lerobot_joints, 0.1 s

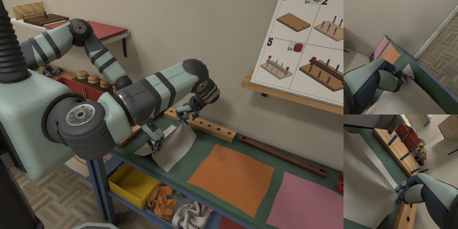R joints 105 20 17 65 -22 -46 -88, 566 -166 58, 1 1 -100, 1 100 1, 0, tips 13 48 97, 20 40 105, 3 24 96, -8 36 47. L joints 111 -12 45 98 4 -1 -67, 357 -164 61, 0 0 -100, 0 100 0, 0, tips 14 -38 101, 19 -46 107, 5 -44 104, -11 -39 103. Torso joints 721. Base. Camera -156 -570 694, 69 44 -58, 55 -84 2
{"right_j1.pos": 104.6, "right_j2.pos": 19.8, "right_j3.pos": 16.6, "right_j4.pos": 65.2, "right_j5.pos": -22.3, "right_j6.pos": -46.0, "right_j7.pos": -87.9, "right_grip.pos": 0, "right_thumb_x.pos": 12.7, "right_thumb_y.pos": 48.4, "right_thumb_z.pos": 97.0, "right_index_x.pos": 20.3, "right_index_y.pos": 39.8, "right_index_z.pos": 104.6, "right_middle_x.pos": 2.9, "right_middle_y.pos": 24.0, "right_middle_z.pos": 96.3, "right_ring_x.pos": -8.2, "right_ring_y.pos": 36.3, "right_ring_z.pos": 47.1, "left_j1.pos": 111.1, "left_j2.pos": -11.9, "left_j3.pos": 45.0, "left_j4.pos": 98.4, "left_j5.pos": 3.8, "left_j6.pos": -0.7, "left_j7.pos": -67.1, "left_grip.pos": 0, "left_thumb_x.pos": 13.6, "left_thumb_y.pos": -38.5, "left_thumb_z.pos": 100.7, "left_index_x.pos": 19.0, "left_index_y.pos": -45.5, "left_index_z.pos": 106.5, "left_middle_x.pos": 5.1, "left_middle_y.pos": -44.1, "left_middle_z.pos": 104.1, "left_ring_x.pos": -10.9, "left_ring_y.pos": -39.2, "left_ring_z.pos": 102.7, "t1.pos": 720.9, "forward.pos": 0.0, "left.pos": 0.0, "turn_left.pos": 0.0}

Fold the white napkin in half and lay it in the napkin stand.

{"right_j1.pos": 106.2, "right_j2.pos": 19.9, "right_j3.pos": 16.5, "right_j4.pos": 65.9, "right_j5.pos": -22.2, "right_j6.pos": -46.6, "right_j7.pos": -87.4, "right_grip.pos": 0, "right_thumb_x.pos": 16.9, "right_thumb_y.pos": 63.2, "right_thumb_z.pos": 86.6, "right_index_x.pos": 13.8, "right_index_y.pos": 23.6, "right_index_z.pos": 95.2, "right_middle_x.pos": 2.3, "right_middle_y.pos": 22.4, "right_middle_z.pos": 95.5, "right_ring_x.pos": -8.2, "right_ring_y.pos": 36.0, "right_ring_z.pos": 47.0, "left_j1.pos": 112.8, "left_j2.pos": -11.5, "left_j3.pos": 45.9, "left_j4.pos": 99.3, "left_j5.pos": 4.2, "left_j6.pos": -1.6, "left_j7.pos": -66.1, "left_grip.pos": 0, "left_thumb_x.pos": 18.2, "left_thumb_y.pos": -65.2, "left_thumb_z.pos": 83.6, "left_index_x.pos": 15.2, "left_index_y.pos": -18.3, "left_index_z.pos": 92.2, "left_middle_x.pos": 4.4, "left_middle_y.pos": -35.6, "left_middle_z.pos": 99.2, "left_ring_x.pos": -10.6, "left_ring_y.pos": -38.1, "left_ring_z.pos": 102.2, "t1.pos": 720.9, "forward.pos": 0.0, "left.pos": 0.0, "turn_left.pos": 0.0}
